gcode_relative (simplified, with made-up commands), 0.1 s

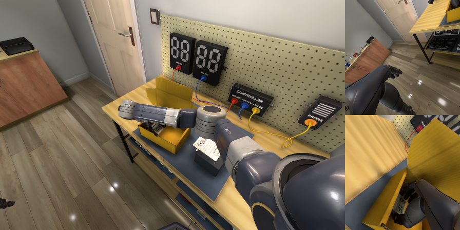R 581 -112 38, -16 -13 -98, 61 -79 1, 46, tips 18 15 124, 21 78 125, 4 75 124, -12 69 121, -27 73 109. L 302 379 152, 0 0 -100, -100 0 0, 96, tips 15 12 123, 21 -106 124, 4 -106 125, -13 -107 122, -28 -104 102. Base. Head -20 46. Camera 108 -25 617, 66 -24 -72, -34 -94 0

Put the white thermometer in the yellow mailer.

T1 G91 G1 X0.4 Y0.0 Z-0.1 A0.0 B0.0 C0.0 S32.6
T1 M100 (thumb) -0.3 -6.1 0.5
T1 M100 (index) 0.5 4.5 0.5
T1 M100 (middle) 0.0 1.1 0.1
